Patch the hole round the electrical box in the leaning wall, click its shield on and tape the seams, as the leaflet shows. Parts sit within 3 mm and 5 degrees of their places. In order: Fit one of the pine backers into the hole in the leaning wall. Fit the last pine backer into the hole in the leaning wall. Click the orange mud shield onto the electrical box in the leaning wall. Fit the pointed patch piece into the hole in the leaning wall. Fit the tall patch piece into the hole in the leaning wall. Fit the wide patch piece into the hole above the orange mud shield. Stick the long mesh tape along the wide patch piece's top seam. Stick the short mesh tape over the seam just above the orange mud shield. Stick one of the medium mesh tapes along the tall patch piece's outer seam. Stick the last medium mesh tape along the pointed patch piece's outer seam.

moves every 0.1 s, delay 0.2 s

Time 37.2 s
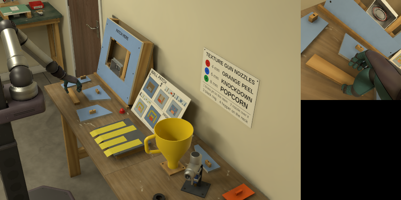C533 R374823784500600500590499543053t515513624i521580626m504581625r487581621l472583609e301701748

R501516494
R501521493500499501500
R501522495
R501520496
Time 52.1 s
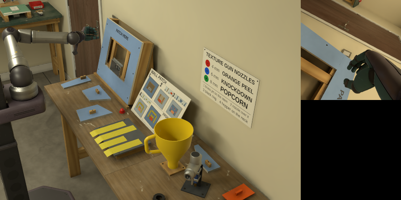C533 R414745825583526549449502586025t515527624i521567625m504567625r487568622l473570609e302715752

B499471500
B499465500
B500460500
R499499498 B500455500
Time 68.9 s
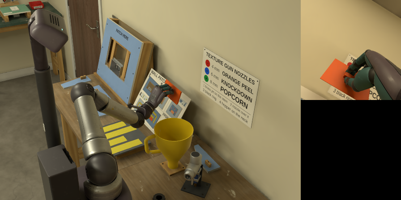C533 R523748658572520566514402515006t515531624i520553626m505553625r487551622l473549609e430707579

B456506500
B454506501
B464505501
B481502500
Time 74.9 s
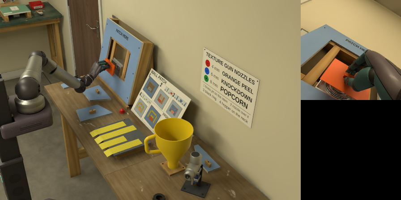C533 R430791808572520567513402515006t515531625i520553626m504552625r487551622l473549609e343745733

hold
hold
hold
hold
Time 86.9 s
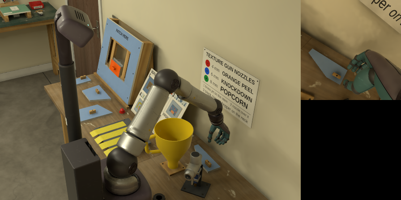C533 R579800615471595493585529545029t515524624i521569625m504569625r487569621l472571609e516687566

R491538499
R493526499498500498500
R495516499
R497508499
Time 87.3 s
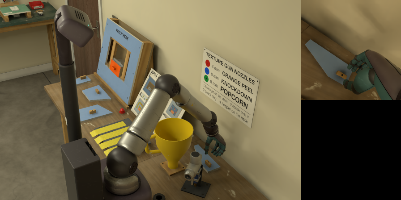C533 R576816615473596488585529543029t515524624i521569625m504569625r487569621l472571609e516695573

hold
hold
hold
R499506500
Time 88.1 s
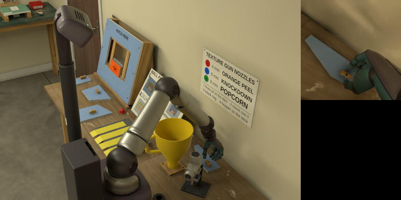C533 R575824616474596487585529543029t515524624i521569625m504569625r487569621l472571609e517699575

R499518499
R499513499
R499508499
R500504499
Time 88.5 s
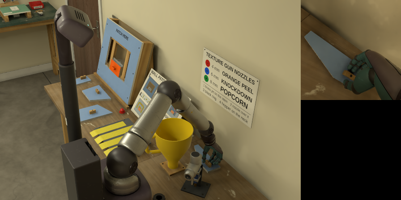C533 R575829616473595487585530543029t515524624i521569625m504569625r487569621l472571609e519704577

hold
R499502498
Rt500505500i500497500m500496500r500495500l500495500
hold
Rm500496500l500495500
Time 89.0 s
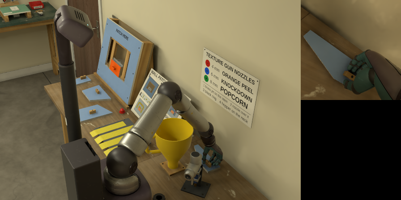C533 R575830616474596487585529543028t515525624i521566625m504569625r487569621l472571609e519704577

Rt500504500i500497501m500496500r500495500l500495500
Rt500504500m500496500r500495500l500495500
Ri500497500m500496500r500495500l500495500
Rt500499500i500495500m500496500r500495500l500494500
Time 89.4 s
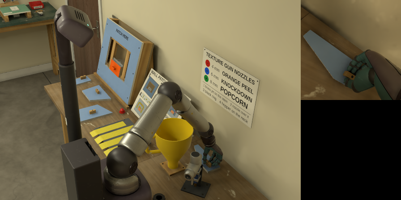C533 R575830616474596487585529543016t515531624i521562625m504563625r487562622l472564609e519704577

Rm500496500r500495500l500494500
Ri500501500m500496500r500495500l500494500
Rm500495500r500495500l500494500
Rm500495500r500499500
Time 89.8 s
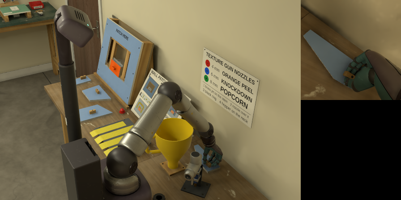C533 R575830616474596487585530543014t515529624i521558625m504559625r487557622l472558609e519705577

Rt500505499i500499500m500500499r500499500l500500499
Rt501514497i500494499m500499499r500498499l500502500
Rt502521494i500490497m500497498r501497499
R500498499t502522493i500490497m500495498r501496498
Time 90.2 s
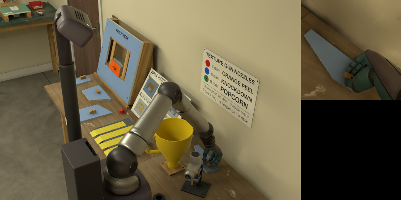C533 R575830616473595487585530543014t515529624i521559625m504557625r487555622l473553609e519705577

R500492499t501522492i499490496m500493497l500499500
R500484499
R500476498i499489496
R500471499t501520493m501493497l500499500
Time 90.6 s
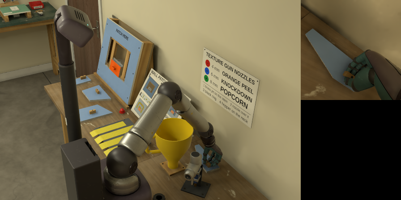C533 R575830616473595487585530543010t516532624i521557625m504557625r488555622l472555609e519703577

R500473499t500519494i500487495
R500478499
hold
R500493499
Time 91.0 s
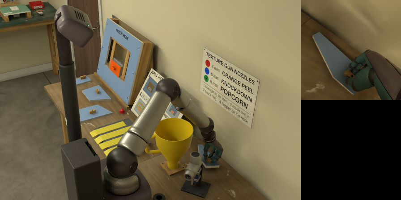C533 R575821616473595487585530543009t517534624i520559625m504556625r488553621l472554609e516698575

hold
hold
R503481501499499500500
R505463503498498499500t498518494i500486495r500499500
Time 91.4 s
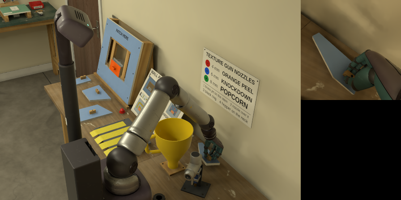C533 R575819616473595487585530543009t517534624i520559625m504556625r488553621l472554609e516697575

R505440503497496499500
R501426499496495498500e475465488
R497417493496495496500
R492414487497496493500
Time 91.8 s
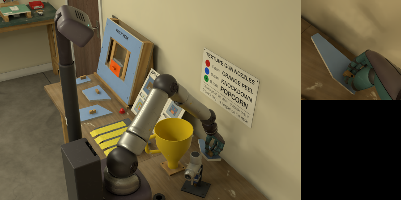C533 R576808617474595484584530544009t516533624i521558625m504556625r488554622l472554609e511690572

R488413482501500488500
R485414478505504483500
R484417475511508479500
R484421474515510476500
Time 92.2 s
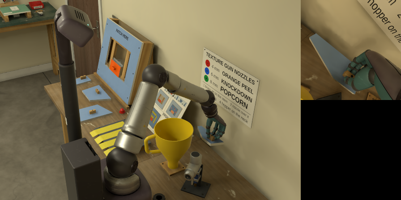C533 R574780613484597481585523546009t516533624i521558625m504556625r488554622l472554609e496673563

R487430474519512477500
R489438475520512479500
R492449477522512481500
R494457479523512483500
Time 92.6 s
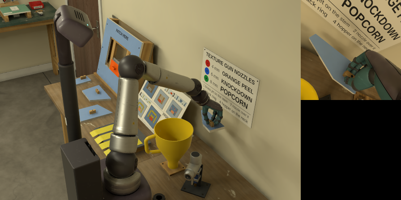C533 R570755606508600498592493537009t516533624i521557625m504556625r488554622l472554609e474662551

R497464480525513484500
R499469481527514486500
R502476482530515487500
R505482483532516487500
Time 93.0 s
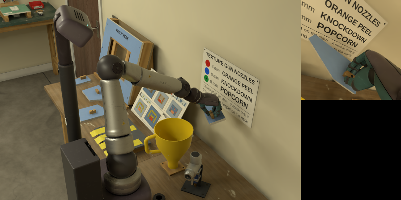C533 R570740600531592524592465516009t516533624i521557625m504556625r488554622l472554609e457662548

R508490484533516488500
R511497487534516489500
R512505489534515491500
R514511491535514492500
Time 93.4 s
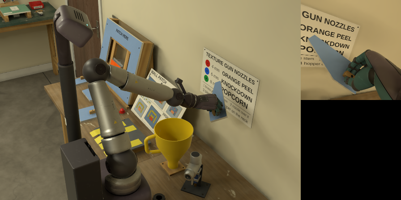C533 R572735596548574547587453485009t516533624i521557625m504556625r488554622l472554609e447672559

R515515493535514492500
R516518494536513493500
R516520496536513493500
R516521497536512493500
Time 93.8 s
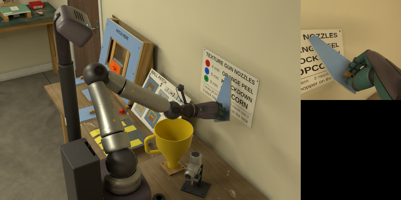C533 R577738595562547563578458454009t516533624i521557625m504556625r488554622l472554609e447685575

R515519497533511494500
R514516497530509495500
R512510496523507496500
R509505496515505498500
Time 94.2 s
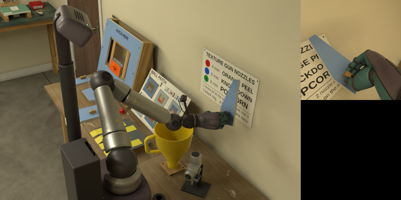C533 R583744595573517566568475432009t516533624i521557625m504556625r488554622l472554609e452700587

R505502497508503499500
hold
R500500498501501500500
R500499498
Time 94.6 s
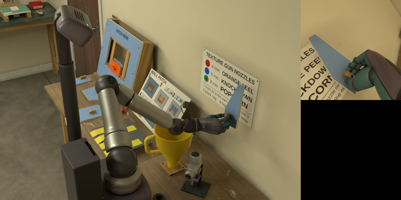C533 R586745595576507565565483426009t516533624i521557625m504556625r488554622l472554609e454704589

hold
hold
B496500500
B485501500
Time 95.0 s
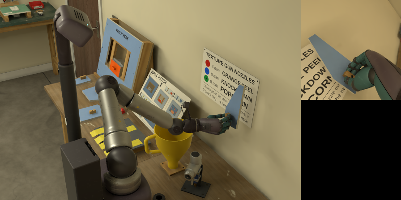C533 R586745594576507564564483425009t516533624i521557625m504556625r488554622l472554609e454704589

B469503500
R496497497i499487494 B454504500
B444504500
B440504500
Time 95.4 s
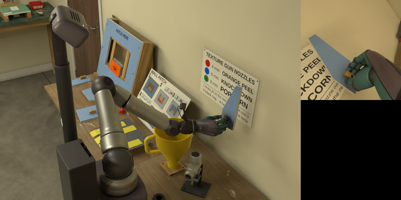C533 R576745590576507564564483425009t516533624i521557625m504556625r488554622l472554609e444704584

B441505500
Rt499520493 B448504500
B460503500
B475502500
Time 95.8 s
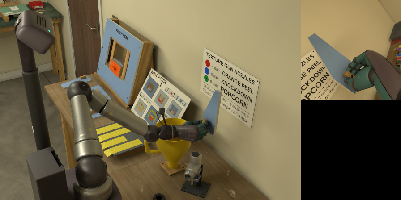C533 R554745580576506564564483425009t516533625i521557625m504556625r488554622l472554609e423704575

hold
B500503500
B503507500
B501512500
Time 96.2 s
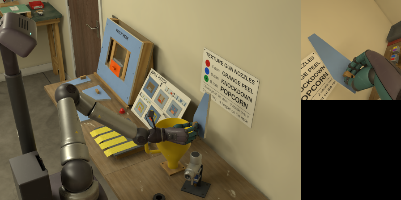C533 R548745577576507564564483425009t515533624i521557625m504556625r488554622l472554609e417704572

B499517500
B499522500
B499526500
B500530500
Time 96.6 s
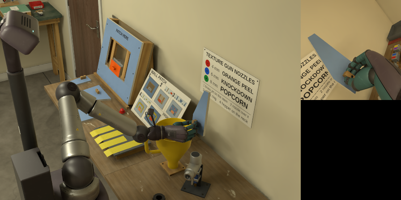C533 R546745583576507564564483425009t515533624i521557625m504556625r488554622l472554609e414704578

B500535500
B500539500
B500543500
B500546500
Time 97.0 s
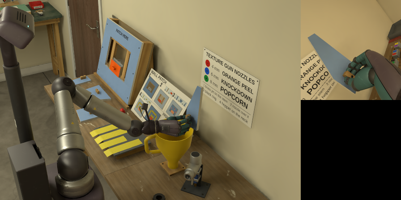C533 R539745595576507564564483425009t515533624i521557625m504556625r488554622l472554609e407704590

B500550499
B500553499
B500557500
B500560500
